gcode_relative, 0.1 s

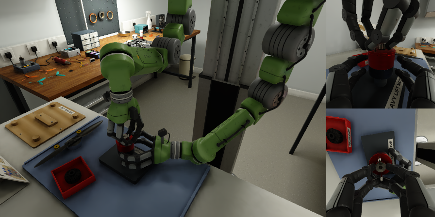R 472 -133 132, 0 0 -100, -99 11 0, 19, tips 18 -17 147, 18 18 146, -18 7 143, -18 -7 143. L 469 -148 75, 51 -86 0, -86 -51 0, 72, tips 19 44 146, 18 -44 146, -18 -43 147, -18 44 146. Base. Camera 784 212 549, -69 -46 -56, -56 83 0

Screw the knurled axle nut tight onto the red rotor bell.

T1 G91 G1 X4.1 Y-1.4 Z-0.4 A0.1 B0.0 C-12.7 S3.7
T1 M100 (thumb) 0.0 1.3 -0.1
T1 M100 (index) 0.0 -3.0 -1.1
T1 M100 (middle) 0.0 -1.7 -0.5
T1 M100 (ring) 0.0 1.7 -0.4
T2 G91 G1 X0.0 Y0.0 Z0.0 A0.0 B0.0 C0.0 S72.7
